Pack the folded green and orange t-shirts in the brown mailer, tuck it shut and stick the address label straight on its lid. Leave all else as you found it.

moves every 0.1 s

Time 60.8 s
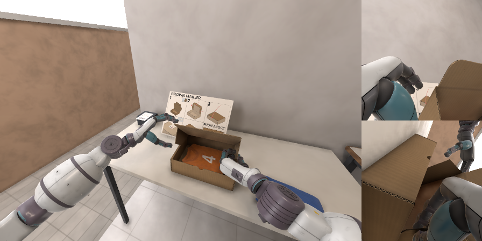C529 R557606362538520590408495540000t521539652i531556652m505558653e642602224 L489589384590541515477575437096t522500653i530384655m506384655e364618278 E517529

Rm502490494 L500500500
hold
hold
Rm498495497
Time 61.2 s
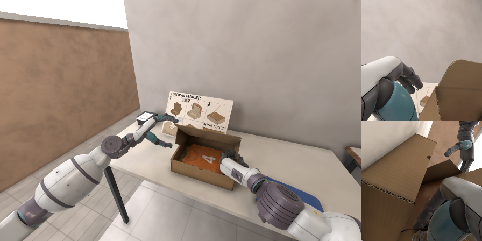C529 R557606363538520590408495540000t522539652i531556652m509557653e641602224 L489589384590541515477575437096t522500653i530384655m506384655e364618278 E517529

Rt504527490i498484492 L503503499501500500500
Rt505528490m498494497 L508510497504499499500
Rm501490494 L515515498504498498500e521525492
Ri499485492m501489494 L521515501e520518500
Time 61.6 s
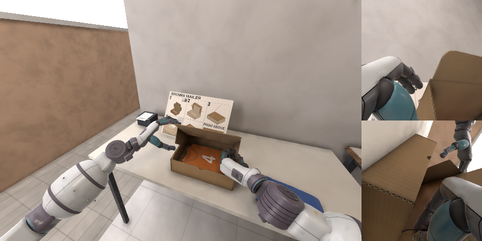C529 R557606363538520590408495540000t521539652i529556652m504558653e642602224 L493593384591538519480578440096t522500653i530384655m506384655e370624276 E517529

Rm502488493 L521511503501500499500e515509507
L516507503e510504507
Rm499492496 L510505502t500498500i500504500m500503500e506502505
L505503501t500494500i500507500m500507500e503501503
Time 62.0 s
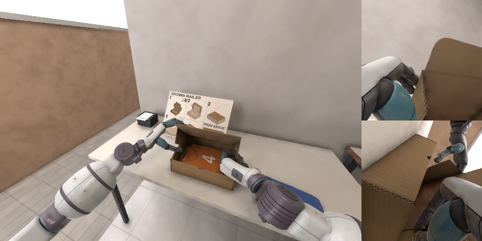C529 R557606362538520590408495540000t521539652i530556652m506558653e641602224 L500596385591538518480578441093t522499654i530386655m506386655e375627278 E517529

Ri499485492m500491494 L503502501t500491500i500510500m500510500e501500501
Rm502489493 L501500501t500490500i500510500m500511500e500499501
Rm503488492 Lt500490500i500511500m500511500e500499501
Lt500490500i500511500m500511500
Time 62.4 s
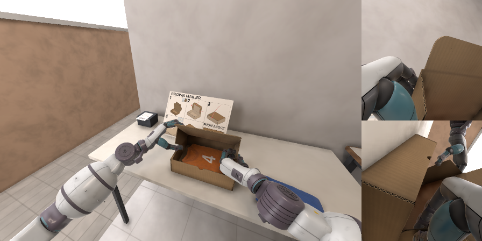C529 R557606362538520590408495540000t521539652i529556652m505557653e642602224 L500596385591538519480578441069t522487654i530398655m506398655e375627278 E517529

Rt503516495i500492496m502493496 Lt500491500i500499500m500499500
Rt500502500i500499500m500499500 L500500500t500491500
R501499500t500499500i500501500m499501500 L500500501t500499500i500504500m500503500
L500499501t500490499i500516499m500510499
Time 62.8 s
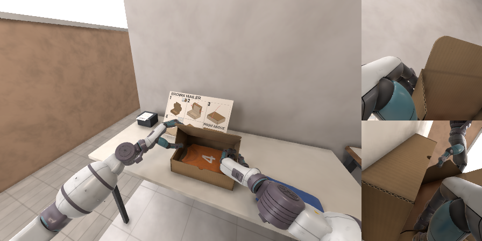C529 R558606362538520590408495540001t521536653i529557652m505559653e642602224 L500595385591537519480578441062t522481654i530398655m506399655e375627279 E517529

R500500497t500500499i500501499m499501499 L501499501t501478496i499525497m500514498
R497499492i500502500m499501500 Lt502471494i499524496m500512497
R494497484t501497500i500505500m499504500 Lt501470493i499526495m500514497
R490494474t501493500i500516501m498513500 Lt501473494i500526495m500515497
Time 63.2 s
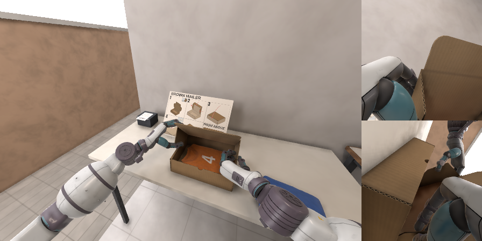C529 R556605357538520590408495540006t521535652i529560652m503562653e642602222 L500595385591537519481578441055t523476652i529401655m506401655e375628279 E517529

R489492466t501490501i501521502m500517501 Li500527495
R489492462t500490501i501521502m502521501 Lt500476496
R482487469496502503500t500500501i501507502m502508501e500500501
R466478483488507509500t500500501i500503501m502505501e484506542
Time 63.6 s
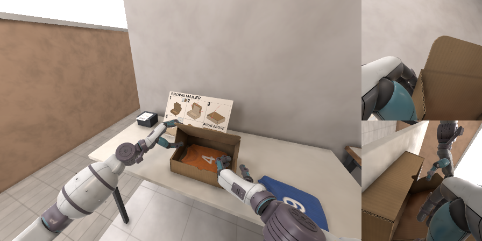C529 R549600344539525588410493542034t521527653i530581655m505581654e643602218 L500595386591536520481579441055t522476652i530401655m505401655e376628279 E517529

R453470494481510513500t500497500i500504500m501504500e466511577
R449468498479511513500t500492500i500509500m501509500e453510591
R450468498479510513500t500489500i500511500m501511500e445504591
R452468498479510513500t500489500i500511500m500511500e438498587
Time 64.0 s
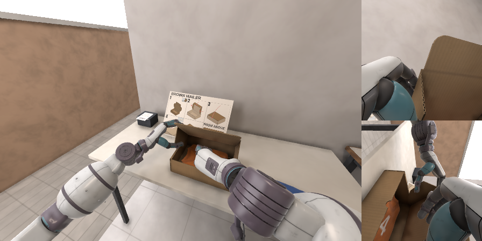C529 R531590342543553573417490556048t521521653i530589655m506589654e626606251 L500595385591537519481578441055t522476652i530401655m506401655e376628278 E517529

R453469498479511514500t500489500i500511500m500511500e433491582
R452469499479511514500t500489500i500511500m500511500e441472576
R450466500478511515500t500488500i500511500m500511500e452448572
R449463501476511516500t500488500i500511500m500511500e461432564
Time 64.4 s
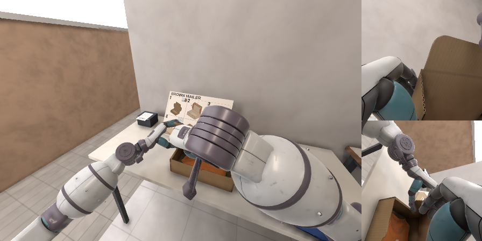C529 R507575340536583542431494572079t521505654i530604655m506604654e603594284 L500595385591537519481578441055t522476652i530401655m506401655e376628278 E517529

R456464506477512520500t500488500i500511500m500511500e473437545
R466465513479513524500i500509500m500509500e487449527
R481467522482513528500t500497500e501469510
R495469531485514532500t500501500e504498499
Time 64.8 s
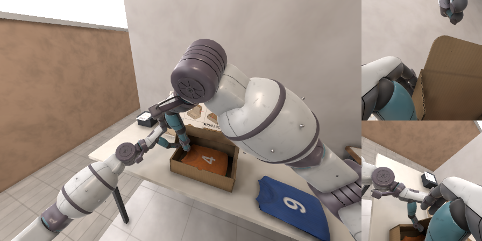C529 R494563344514598514446496584099t521495653i530614655m506614654e597572298 L500595385591537519481578441055t522476652i530401655m506401655e376628278 E517529

R507473538489516532500t500502500e504520492
R514481541492518529500t500503500e501526491
R516487541494522521500t500503500
R516495539494525512500t500503500
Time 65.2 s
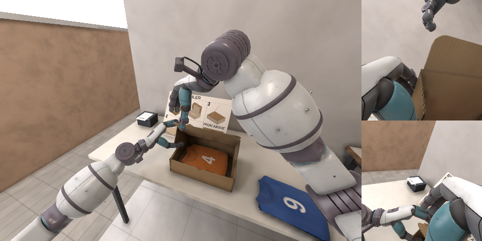C529 R497554362474596502478492597095t522499654i530615655m506615654e596578296 L500595385591537519481578441055t522476652i530401655m506401655e375628278 E517529

R513502536494528501500t500502500e500475508
R512509534493531491500t500502500e505444513
R513512534493532484500e493438518
R513515533493532481500e479442520
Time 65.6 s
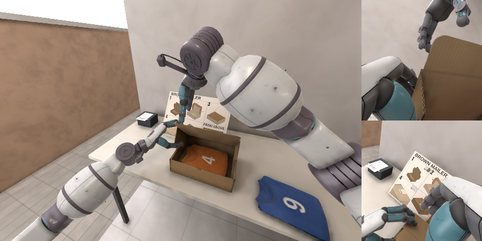C529 R503557374484599500517503599093t522501654i530615655m506615654e595561301 L500595385591537519481579441055t522476652i530401655m506401655e376628278 E517529

R509513524494524485500e481453515
R505505512498512492500
hold
hold
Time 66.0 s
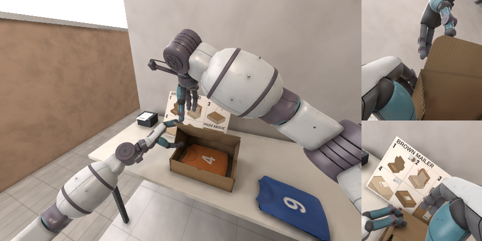C529 R506560380498600496539504592093t522502654i530615655m506615654e590549305 L500595385591537519481579441055t522476652i530401655m506401655e375628279 E517529

hold
hold
Lt500476496m501515496
R500500501
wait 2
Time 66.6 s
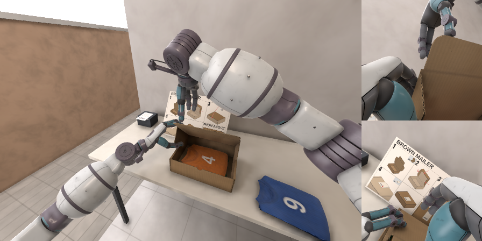C529 R506560380498600497538504592093t522502654i530615655m506615654e590549305 L500595385591537519481578441055t522476652i530401655m506401655e375628278 E517529

hold
R497503498501502499500e500496500
R495506495502503499500e501492500
R494509493502502499500e506489498
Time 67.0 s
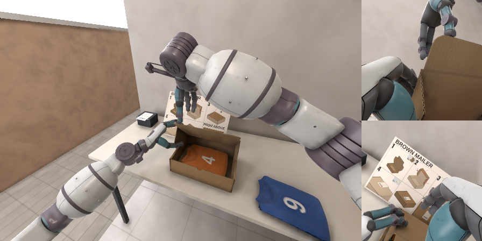C529 R505561379499600499541502591093t522502654i530615655m506615654e590547305 L500595385591537519481578441055t522476652i530401655m506401655e376628278 E517529

R496512492502501499500e508487497
R497515493e510486496
R497517494502500499500e510486496
R498520495503500499500e509489496
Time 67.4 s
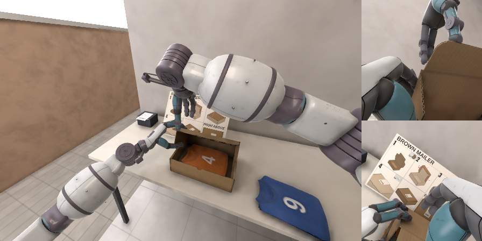C529 R503567376501600501541498591095t521500653i530615655m506615654e593541304 L500595385591536519481579441056t520478652i530402655m506401655e376628278 E517529

R499521496504500499500t500501500e509497496
R500521499507500498500
R501521501509500496500t500504500 Lt503474496i499525495
R501519503509500496500t500506500
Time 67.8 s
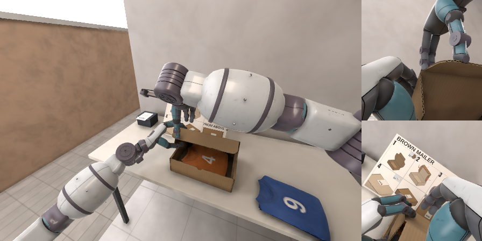C529 R503575376504599510541489590099t521495652i530615655m506615654e596541303 L500595385591536519481579441056t520477652i530402655m506401655e376628278 E517529

R502519506509500496500t500508501
R504517508511500495500t500510501
R505515510512500495500t500511501
R505512511513500495500t500511501e501501499
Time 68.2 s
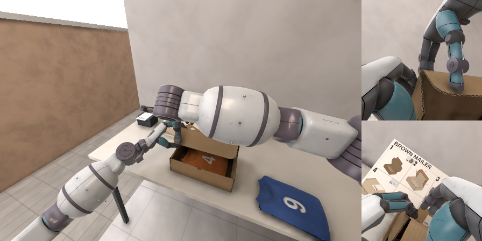C529 R504581379511596524540473588097t521497652i530615655m506615654e596544302 L500595385591536519481578441056t520477652i529402655m506401655e376628279 E517529

R506510513514500494500t500511501e502499499
R506506513515500494500t501511501e499499500
R507504513515500493500t501512501e500501500
R508500512516500493500e500499500
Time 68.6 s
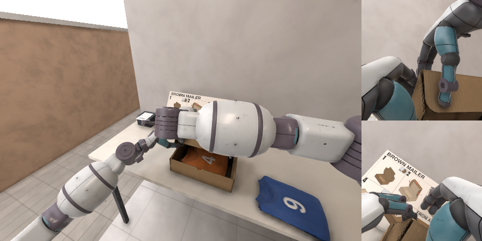C529 R507583385520588543536452580094t522501653i530615655m506615654e597544302 L500595386591537519481578441055t521477652i529402655m506401655e376628279 E517529

R509498511516500493500e502498499
R509495511515500494500t500509501e502497499
R507494510514500494500t499508501e500496500
R505494508511501495500t498507501e499497501
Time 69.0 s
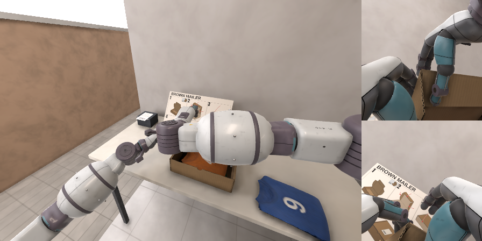C529 R510581389527575560531434569090t524505654i530615655m506615654e597543302 L500595386591537519481578441055t521477652i529402655m506401655e376628279 E517529

R503495506507501497500t497505501e498497501
R502500500499500501500t496504500
R501505493490500504500t497503500 Lt502481497i500520497m500512497
R502507485483500507500t497502500e510504495 L499502499t500494499i500507499m500504499
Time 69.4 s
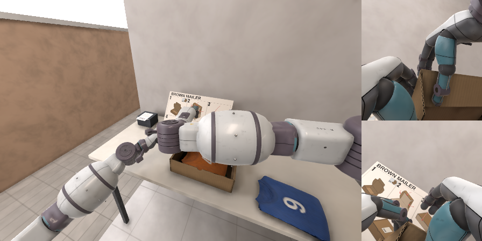C529 R510583387525580555533440573089t522505654i530615655m506615654e597543302 L500595385591537519481578441056t522477652i530401655m506401655e376628279 E517529

R504505481478500509500t497501500e514503493 Lt500501500i500499500m500499500
R510500479475500510500t498500500e517502491 L499503498
R516496479474500511500t498500500e522501488 L499503498t500501500
R522492480475500511500t499499500e526500485 L498503498t500501500i500501500m500501500
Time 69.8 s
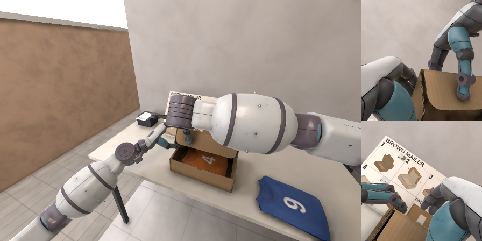C529 R515583377510597523540475588090t520505654i530615655m506615654e605544298 L500595385591537519480578441061t522479652i530398655m506398655e375627278 E517529

R527493483475500511500t500499500e525501484 L498503498t500503500i500499500m500499500
R531499487473500512500t501498499e522505485 L497502498t500509501i500495500m500495500
R531505491472499512500t502497499e520509486 L495501498t500513501i500491500m500491499
R520506495481499508500 L487497497t500514501i500487500m500487499
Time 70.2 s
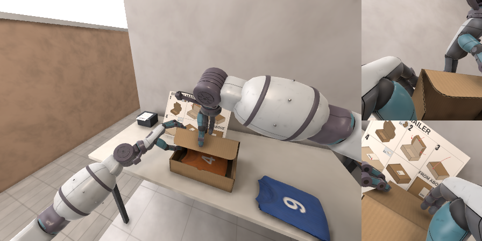C529 R526584370493599486541515590092t521502653i530615655m506615654e614546291 L498596384591538519480578441078t521489653i530391655m506391655e374628277 E517529

R507501499t501498500 L478490497t500513500i500488499m500489499
L470485497t500512500i500491500m500491500
L467483496t500508500i500496500m500496500
L471484497i500499500
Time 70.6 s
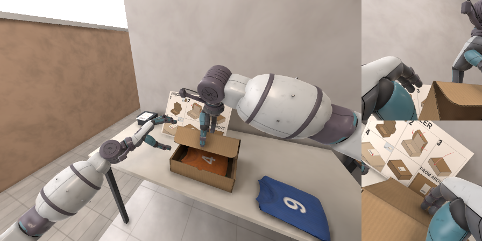C529 R527584369492598484540518590094t521501653i530615655m506615654e615547291 L486589383591538519480578441102t521503653i530380655m506381655e368625273 E517529

L477487497i500501500
L487493499i500501500
hold
hold
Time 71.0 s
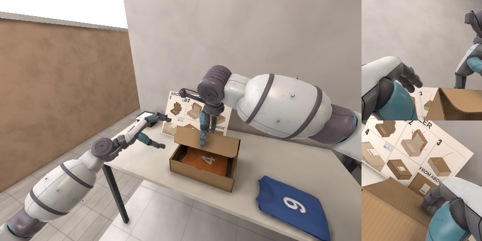C529 R527584369492598484541518590094t521501653i530615655m506615654e615547291 L481587382591538519480578441102t521503653i530381655m506381655e365623270 E517529

hold
L500500500
hold
R501500499
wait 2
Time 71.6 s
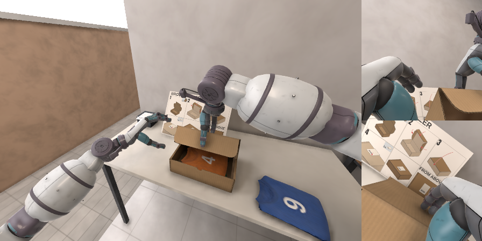C529 R527584369492598484541518590094t521501653i530615655m506615654e615547290 L481587382591538519480578441102t521503653i530381655m506381655e365623270 E517529

hold
R498511499504500498500 L492501510500498503500t500497500i500503500m500503500
R497522497509500496500i500499500 L482503522501496505500t500493500i500507500m500507500
R496527495513500494500 L472505535502493508500t500490500i500510500m500510500e487479513
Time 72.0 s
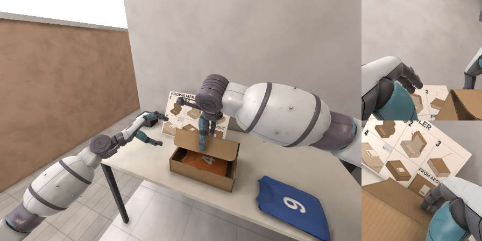C529 R526589369497600493541508591095t521500653i530615655m506616654e616549290 L476588389588542522478578441093t521498653i530386655m506385655e363621272 E517529

R497528494515500494500 L466508544502491510500t500489500i500511500m500511500e483472517
R497526494515500494500 L462506549502491511500t500489500i500510500m500511500e485470519
R497525494514500494500t501502500 L463508548502491512500t500489500i500510500m500511500e489473519
R498522495511500495500m500499500 L463507549503490512500t500490500i500511500m500511500
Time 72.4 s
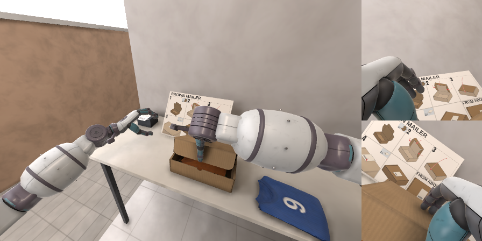C529 R525599367506599514541485590094t521500653i530614655m506615654e617554288 L460592410576554535473576441066t521485653i530399655m506399655e358610280 E517529

R498518496508500497500 L463509549503490512500t500491500i500511500m500511500
R499514498505500498500t500502501m500499501 L462508549503490512500t500491500i500511500m500511500
R499513498503500499500t500503501e500504500 L463509549503490512500t500491500i500511500m500511500e498478521
R499511498501500499500i500501500 L463509549503490513500t500491500i500505500m500505500e501480522
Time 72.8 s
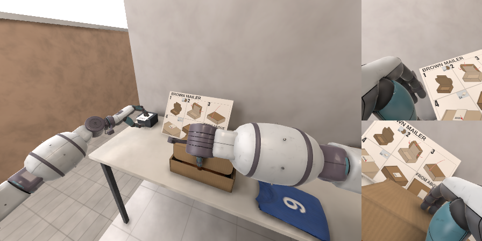C529 R525603366509597522540476588095t521500653i530614655m506616655e617557288 L443595432561564547469574440041t521474653i530413655m506413655e359603289 E517529

R499510498500500499500 L463508549504490513500t500501500i500501500m500501500e506485522
R499509498499500501500 L463509549504490512500t500493499i500506499m500504499
R499508498496500502500t500502500i500499500m500499500 L465509548504490512500t500499500i500502500m500502500
R499502497490500504500t500504501i500496501m500498500 L472507539503492510500t500499500i500501500m500501500
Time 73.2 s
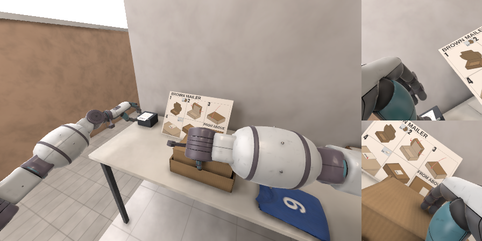C529 R525606365509598520540478589094t521502653i530615655m506617655e617558288 L427599453543570558464572440034t521470653i530416654m506416654e364599299 E517529

R498497495485500507500t500505501i500495501 L480505528502494507500t501491498i500505499m500503499
R497497493484500507500t500506501m500496500 L489504515501496505500t500499500i500499500m499500500
R496500492486500506500t500505500i500496500 Lt500496500i500502500m500501500
R496505491490500504500t500504500i500496500m500496500e500501500 Lt499503501i500497501m500498501
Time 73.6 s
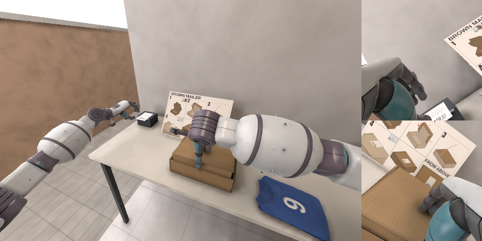C529 R523605362500600499541501591085t522508654i530610655m506616654e617558288 L423600459537571560463570439030t522467653i530417654m506416654e367597303 E517529

R496509491495500503500t500504500m500496500
R497512492t500493499i500505499m500499500 Lm500499500
R497512494i500507499
R498511496499500500500
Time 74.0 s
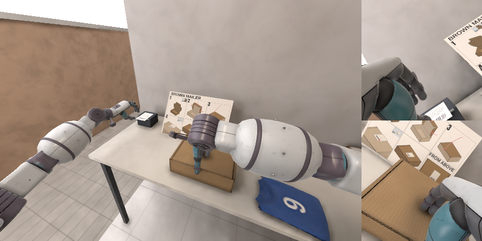C529 R521609359498600497541503591090t522504654i530614655m506616654e617560287 L423600459536571560463570439032t521468653i530416655m506415654e367597303 E517529

R499508498i500502500m500498500
R500505500i500499500
R500503500t500499500m500497501
R501495500
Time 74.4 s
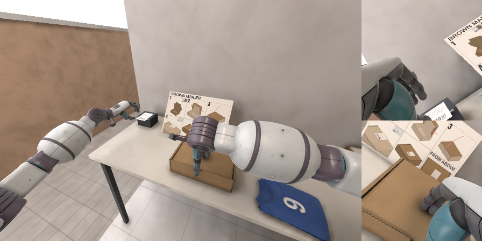C529 R521610358499600497541503591094t522501653i530615654m506616654e617561287 L423600459536571560463570439033t521468653i530416655m506415654e367597303 E517529

R502486500499498501500t500501500i500498500m500496501
R506478503500493500500t500505500i500494500m500495500e510485495
R513475505500487500500t500509500i500491500m500493500e519481488 L500499500
R522481508500478500500t500511500i500490500m500491500e529486477
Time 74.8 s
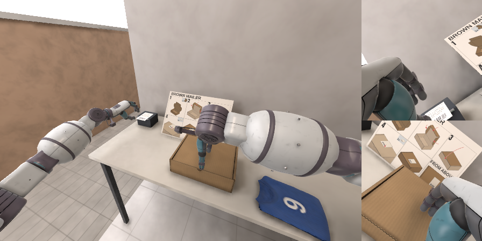C529 R525601360499600497527503596080t522507653i530607654m506609655e621556285 L423600459537571560463570439033t521468653i530416655m506415654e367597303 E517529

R529488511500470501500t500511500i500489500m500490500e535493468
R533492513501466501500t500510500i500489500m500489500e536496464
R534493514501465501500t500510500i500489500m500489500e533496465
R533494514501466501500t500509500i500489500m500489500e526496470
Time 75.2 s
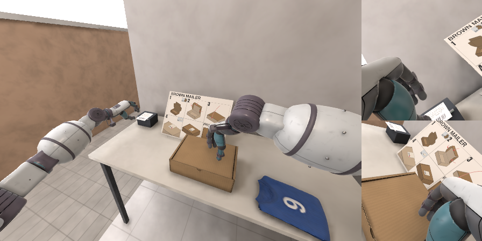C529 R539598365501600497478503597054t522520653i530594654m506595655e634553271 L423600459536571560463570439033t521468653i530416655m506415654e367597303 E517529

R532494513501467502500t500509500i500489500m500489500e521492475
R531494513501468502500t500509500i500489500m500489500e515494481
R531494513501469502500t500510500i500489500m500489500e509500488
R531495513501469501500t500510500i500489500m500489500e503505495
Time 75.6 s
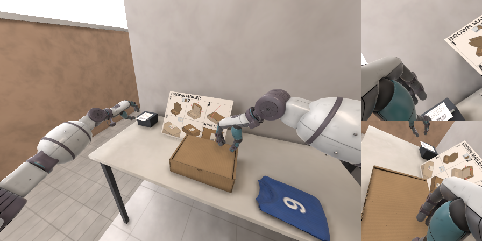C529 R552595370501600499436501577029t522531654i530580655m506581655e640550263 L423600459536571560463570439033t521468653i530416655m506415654e367597303 E517529

R531496513501468501500t499511500i500495500m500494500e498508502
R529495513500470501500t499506500m500498500e493507508
R524496510500475501500t500506498i500495499m500497499e491506511
R516497507500483500500t500501500i500499500m500498500e492503510
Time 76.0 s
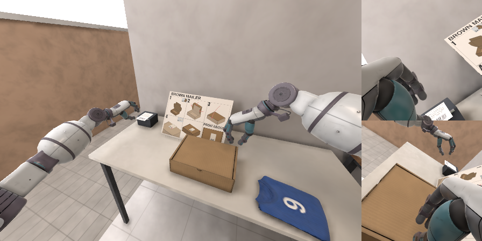C529 R563594374499600500411499545014t521540653i530574654m506576654e638553265 L423600459536571560463570439033t521468653i530416655m506415654e367597303 E517529

R508500503499492500500m500499500e496502505
Rt501508498i500497499m500498499
Rt500501500i500500501m500499500
Rt500502500i500499500m500499500
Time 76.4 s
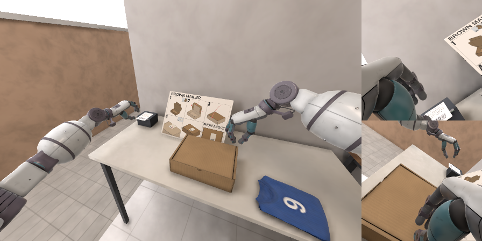C529 R565593375499600500409499541010t522543652i530573655m506574654e637554267 L423600459536571560463570439033t521468653i530416655m506415654e367597303 E517529

Rt500505499i500497499m500498499 L501502501500499500500
Rt500499501i500501500m500501500 L503507503500496500500
Rm500501500 L506513505500493500500e496495499
L507518507500492500500e499498501
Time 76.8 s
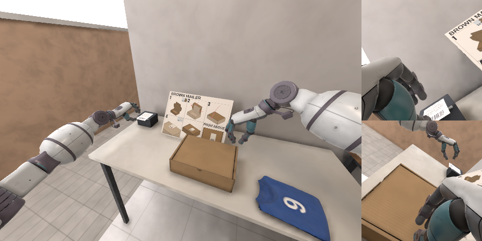C529 R564593375499600499409499541011t522543653i530574655m506574654e637554267 L425604460532571563467570437033t521468653i530416655m506415654e366596303 E517529

Rt500498500 L508521509501493500500e507505503
L509523511501494500500e514511505
L507518513500496500500
L507513513500498500500
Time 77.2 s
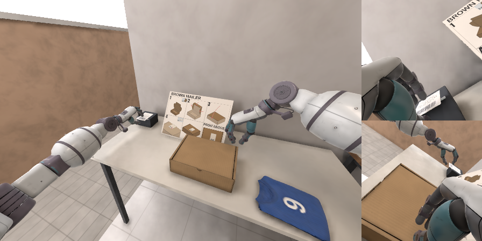C529 R564593375499600499409499541013t522541653i530574655m506575654e637554267 L428612465528571565472571435033t521468653i530416655m506415654e371599305 E517529

L505506513
L504503510500499500500
L502501507
hold
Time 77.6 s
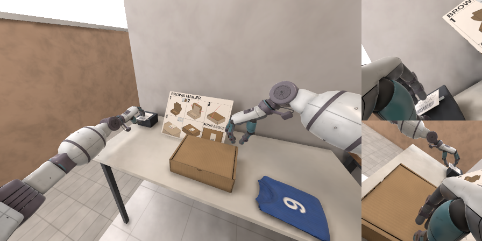C529 R564593375499600499409499541013t521541653i530574655m506575654e637554267 L429614469527571565473571435033t521468653i530416655m506415654e375600309 E517529

hold
hold
Lt500497500i500504500m500503500
Lt500494500i500506500m500505500
Li500506500
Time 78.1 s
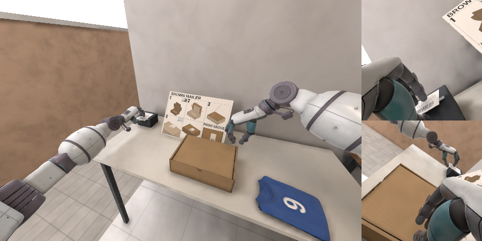C529 R564593375499600499409499541013t521541653i530574655m506575654e637554267 L429614469527571565473571435025t521465653i530420655m506419654e375600309 E517529

Lt500495500i500506500m500505500
Lt500496500i500506500m500505500
Lt500496500i500506500m500505500
Lt500496500i500507500m500505500
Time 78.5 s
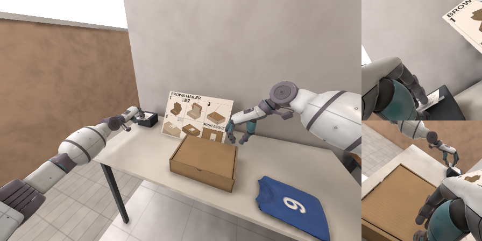C529 R564593375499600499409499541013t521541653i530574655m506575654e637554267 L429614469527571565473571435014t521460653i530427655m506425654e375600309 E517529

Lt500495500i500507500m500505500
Lt500495500i500507499m500505500
Lt500498500i500502499m500505500
Lt500501500m500505500
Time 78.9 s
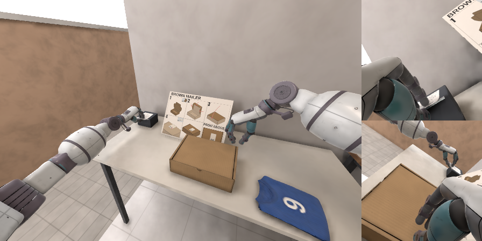C529 R564593375499600499409499541013t521541653i530574655m506575654e637554267 L429614469527571565473571435006t521457654i530431655m506430655e375600309 E517529

Lm500502500
Lt500494499i500505499m500501499
Lt500491498i500506499
Lm500502499
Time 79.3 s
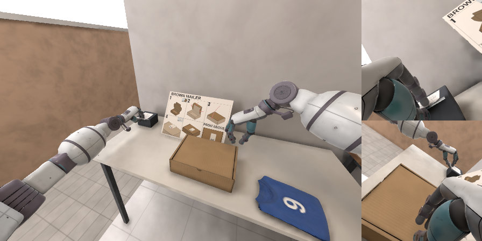C529 R564593375499600499409499541013t521541653i530574655m506575654e637554267 L429613469527570566473571435003t521454653i530432655m506430655e375600309 E517529

L500501501i499507498m500502499
Lt500496499m500503499
Lt501496499i499508497
L500501500t501495499
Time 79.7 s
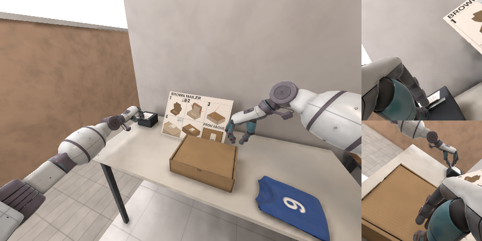C529 R564593375499600499409499541013t522541653i530574655m506575654e637554267 L429613469527570566473571435001t521454653i529433655m505432654e375600309 E517529

Lt501493498i500508497
L500501500i500508497
L500500500
L500500500
